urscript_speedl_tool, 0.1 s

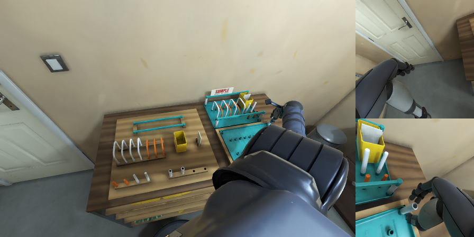R 578 666 581, 0 100 4, 55 -3 83, 28, tips 15 25 124, 24 68 126, 6 68 125, -9 40 66, -22 39 60. L -464 329 -31, 0 100 0, 66 0 -75, 96, tips 15 12 123, 21 -106 124, 4 -106 125, -13 -107 122, -28 -104 102. Base. Head -41 49. Camera 759, 0 75 66, 100 0 0

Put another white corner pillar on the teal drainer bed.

speedl(in_tool([0.002, 0.003, -0.068, 0.00, 0.00, 0.00]), a=5) # right
rq_move(182) # right
set_thumb([0.000, 0.000, 0.000]) # right
set_index([0.000, 0.000, 0.000]) # right
set_middle([0.000, 0.000, 0.000]) # right
set_ring([0.000, 0.000, 0.000]) # right
set_little([0.000, 0.000, 0.000]) # right
speedl(in_tool([0.000, 0.000, 0.000, 0.00, 0.00, 0.00]), a=5) # left
rq_move(0) # left
set_thumb([0.000, 0.000, 0.000]) # left
set_index([0.000, 0.000, 0.000]) # left
set_middle([0.000, 0.000, 0.000]) # left
set_ring([0.000, 0.000, 0.000]) # left
set_little([0.000, 0.000, 0.000]) # left
set_base([0.000, 0.000, 0.00])
set_head([0.00, 0.00])
